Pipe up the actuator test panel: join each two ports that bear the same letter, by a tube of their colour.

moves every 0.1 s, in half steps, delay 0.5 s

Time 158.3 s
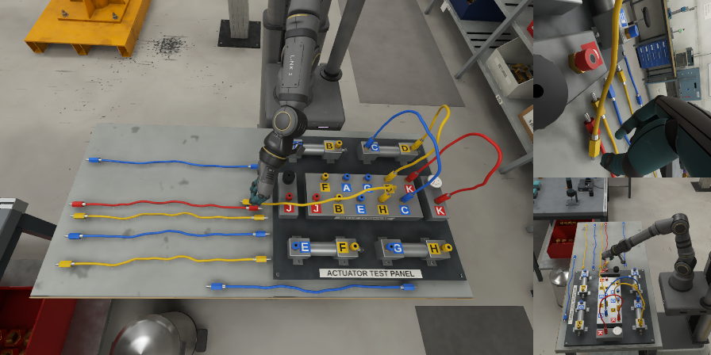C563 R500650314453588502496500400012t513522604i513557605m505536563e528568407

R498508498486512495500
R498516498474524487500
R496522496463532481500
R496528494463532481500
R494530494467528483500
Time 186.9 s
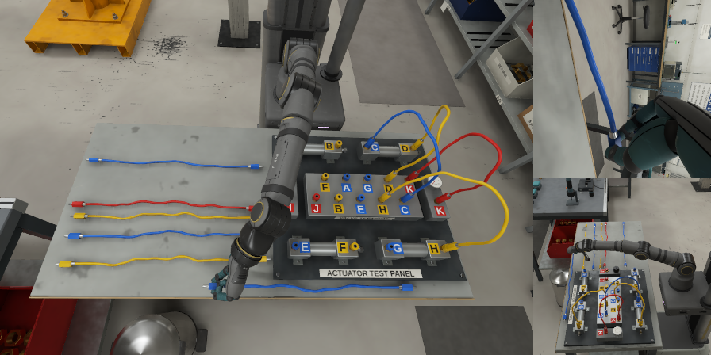C563 R481647259432573496504498400001t513530604i513551605m505537555e527610363

B500491500
B500480500
B500469500
B499459500
B499450500
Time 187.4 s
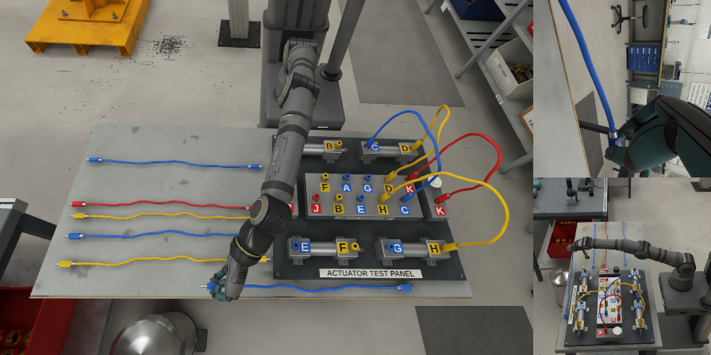C563 R481646259432573496504498400001t513530604i513551605m505537553e527610363

B499443500
B500438500
B500434500
B499431500
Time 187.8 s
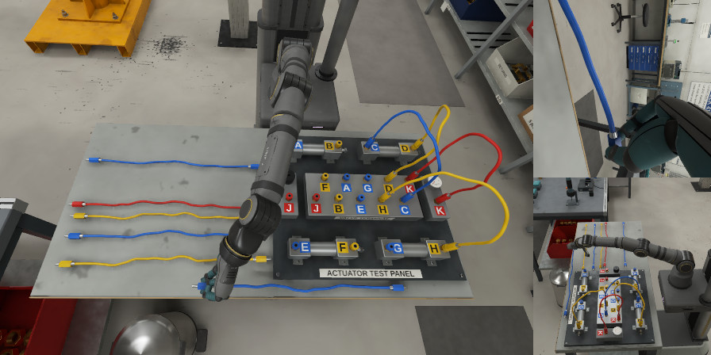C563 R472646259432573496504498400001t513530604i513551605m505537553e515610363

B499429500
B499430500
B500433500
B500438500
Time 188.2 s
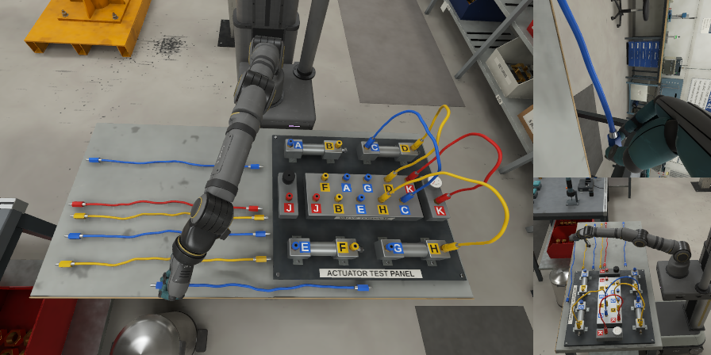C563 R447646259432573496504498400001t513530604i513551605m505537553e490610364

B499444500
B499451499
B500460499
B500469500
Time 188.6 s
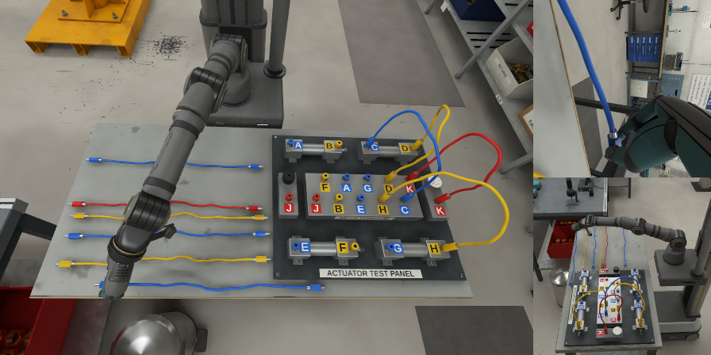C563 R418646259432573496504498400001t513530604i513551605m505537553e460610364

B500480500
B500490500
hold
hold
